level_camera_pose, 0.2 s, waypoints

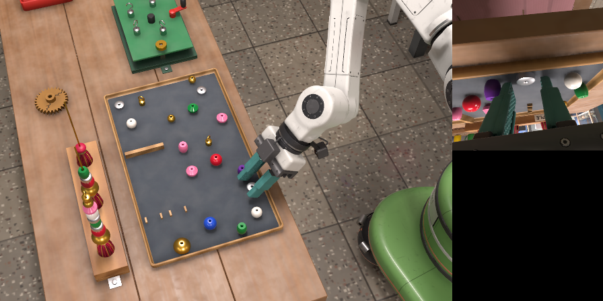R 47 1068 649, -58 77 -28, 43 0 -90, 34. Base. Camera 1095, 0 83 56, 100 0 0
R512767412442577472543500410034 B500500500

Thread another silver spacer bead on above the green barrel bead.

R512768412442577472543500410018
